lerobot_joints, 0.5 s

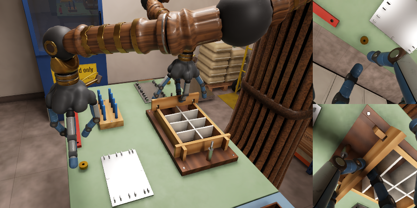R joints 41 62 -119 127 50 -86 12, 400 -55 958, 1 0 -100, 12 99 1, 5, tips 0 -11 178, 115 0 177, 0 13 178, -117 0 177. L joints 19 73 -93 55 77 -78 30, 842 125 1005, -1 0 -100, -99 14 1, 20, tips 0 20 178, 145 0 159, 0 -20 179, -144 0 160. Torso joints 544. Base. Camera 829 722 1475, -32 -78 -53, -94 35 5
{"right_j1.pos": 41.2, "right_j2.pos": 62.2, "right_j3.pos": -119.4, "right_j4.pos": 127.4, "right_j5.pos": 49.5, "right_j6.pos": -86.3, "right_j7.pos": 11.7, "right_grip.pos": 3, "right_thumb_x.pos": 0.0, "right_thumb_y.pos": -11.1, "right_thumb_z.pos": 177.6, "right_index_x.pos": 115.0, "right_index_y.pos": 0.5, "right_index_z.pos": 176.7, "right_middle_x.pos": -0.1, "right_middle_y.pos": 13.4, "right_middle_z.pos": 178.0, "right_ring_x.pos": -117.4, "right_ring_y.pos": -0.4, "right_ring_z.pos": 176.6, "left_j1.pos": 19.0, "left_j2.pos": 72.7, "left_j3.pos": -92.7, "left_j4.pos": 55.3, "left_j5.pos": 76.9, "left_j6.pos": -78.3, "left_j7.pos": 30.4, "left_grip.pos": 10, "left_thumb_x.pos": 0.0, "left_thumb_y.pos": 19.9, "left_thumb_z.pos": 178.5, "left_index_x.pos": 144.9, "left_index_y.pos": -0.3, "left_index_z.pos": 158.6, "left_middle_x.pos": -0.3, "left_middle_y.pos": -19.8, "left_middle_z.pos": 179.0, "left_ring_x.pos": -143.6, "left_ring_y.pos": 0.1, "left_ring_z.pos": 159.8, "t1.pos": 543.8, "forward.pos": 0.0, "left.pos": 0.0, "turn_left.pos": 0.0}

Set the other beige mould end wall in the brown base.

{"right_j1.pos": 39.2, "right_j2.pos": 61.2, "right_j3.pos": -120.3, "right_j4.pos": 125.0, "right_j5.pos": 48.5, "right_j6.pos": -87.2, "right_j7.pos": 12.3, "right_grip.pos": 0, "right_thumb_x.pos": 0.0, "right_thumb_y.pos": 17.7, "right_thumb_z.pos": 155.8, "right_index_x.pos": 115.1, "right_index_y.pos": 0.5, "right_index_z.pos": 176.6, "right_middle_x.pos": -0.3, "right_middle_y.pos": -27.9, "right_middle_z.pos": 142.8, "right_ring_x.pos": -115.4, "right_ring_y.pos": -0.4, "right_ring_z.pos": 176.6, "left_j1.pos": 19.0, "left_j2.pos": 72.7, "left_j3.pos": -92.7, "left_j4.pos": 55.3, "left_j5.pos": 76.9, "left_j6.pos": -78.3, "left_j7.pos": 30.4, "left_grip.pos": 10, "left_thumb_x.pos": 0.0, "left_thumb_y.pos": 19.5, "left_thumb_z.pos": 177.9, "left_index_x.pos": 147.4, "left_index_y.pos": -0.3, "left_index_z.pos": 156.8, "left_middle_x.pos": -0.3, "left_middle_y.pos": -19.6, "left_middle_z.pos": 179.0, "left_ring_x.pos": -146.4, "left_ring_y.pos": 0.1, "left_ring_z.pos": 157.1, "t1.pos": 543.8, "forward.pos": 0.0, "left.pos": 0.0, "turn_left.pos": 0.0}
